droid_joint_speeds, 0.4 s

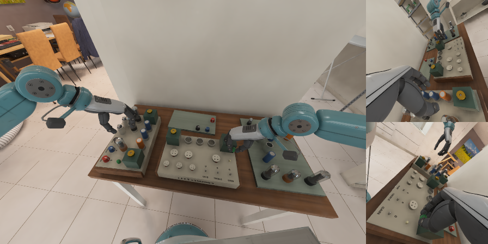R joints 84 78 -92 130 84 -44 -10, 379 -233 128, 0 0 -100, 51 86 0, 7, tips 15 33 124, 21 55 126, 4 56 125. L joints 70 53 -53 113 88 -73 -11, 460 175 215, 1 0 -100, -43 90 0, 45, tips 15 -17 124, 21 -77 125, 4 -77 125. Torso joints 315. Base. Head -6 47. Camera 145 -9 551, 68 -7 -73, -11 -99 0

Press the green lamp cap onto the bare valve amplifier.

[-0.23, -0.01, -0.12, -0.03, -0.25, 0.23, -0.02, 1.00, 0.000, 0.000, 0.000, 0.000, 0.000, 0.000, 0.000, 0.000, 0.000, 0.00, 0.00, 0.00, 0.00, 0.00, 0.00, 0.00, 0.53, 0.000, 0.000, 0.000, 0.000, 0.000, 0.000, 0.000, 0.000, 0.000, 0.000, 0.000, 0.000, 0.000, 0.00, 0.00]
